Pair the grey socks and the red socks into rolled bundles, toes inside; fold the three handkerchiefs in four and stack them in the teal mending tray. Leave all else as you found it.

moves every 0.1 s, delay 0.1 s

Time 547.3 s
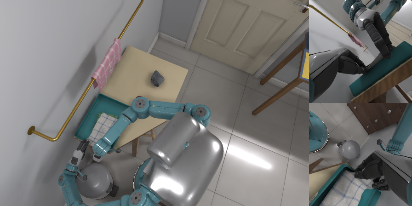C566 R459841320507580560454556431014t514539626i522551626m504584626e511784362 L435842329531540586487592462000t516458626i522446626m503450626e450806235

Rt502514494i498490496m500496499
hold
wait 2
Rt504511496
R501497500500500501500 L500497501498500501500
R502492502499500503500 L501491503495500503500
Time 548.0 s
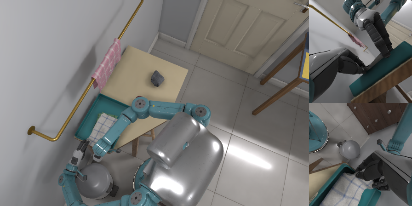C566 R459841320507580560454556431009t512542624i520552626m504580625e511784362 L435842329531540586487592462000t516458626i522446626m503450626e450806235

R502488504498499505500 L502486504493500504500
R503486505498499506500 L503484505492500503500
R503487505498499506500 L503485506491500503500
R503488506498499505500 L503486507491500504500
R504489507498499505500 L504487508491500504500
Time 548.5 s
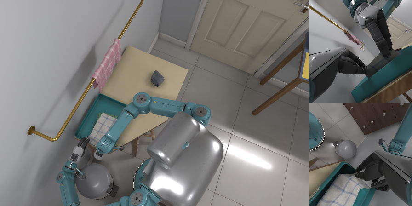C566 R460835322499582558450550429009t512542624i520551626m504580625e512782369 L436836331528552580482585451000t516458626i522446626m503450626e448799229

R504489508498499505500 L504488509491500504500
R504490509497499505500 L504488510491500504500
R505491511497499504500 L505489511490499505500
R505492512497498504500 L505490512490499505500
R505492511496498504500 L506490513490500504500
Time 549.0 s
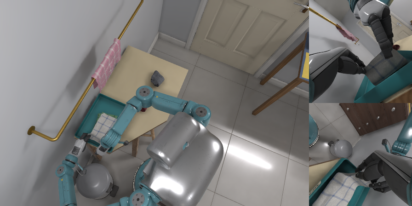C566 R462830326491584554448542426009t512542624i520551626m504580625e516781378 L438831335523567570475574437000t516457626i522445626m503450626e444790227

R505493512496499504500e510498520 L506491513489500504500
R505494513496499503500e511498520 L506492514489500505500
R506495513496498503500e513500520 L506494514489500505500
R507497513495498504500 L507495515489499505500
R507499514495498504500 L507496517489499505500
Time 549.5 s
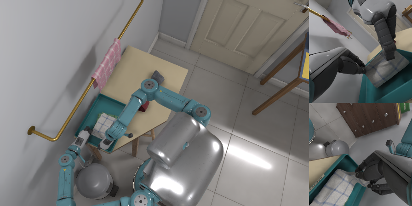C566 R464826332483586548447533422009t512542624i520551626m504580625e522781389 L441827342516581556470558425000t516457626i522445626m503450626e440778233

R507500516495498503500 L507498517488499505500
R506500516494498503500 L508499517488499505500
R506500515494498503500 L508500517488499506500
R507501515494498503500 L507500517488499506500
R507502516494498503500 L507501517488499505500
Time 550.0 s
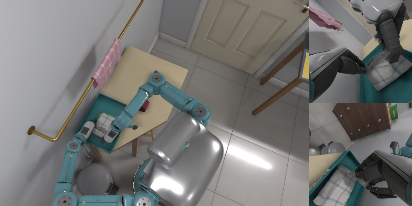C566 R468826339475589538448521417009t512542624i520551626m504580625e532784399 L445826350507592538466538414000t516457626i522445626m503450626e438761247

R506504516494498503500 L507503517489499505500
R506505515495498503500 L507504516489499505500
R506507514494498502500 L507506516489499505500
R506507513494497502500 L507507516490499505500
R505508514494497502500 L507508515490499505500
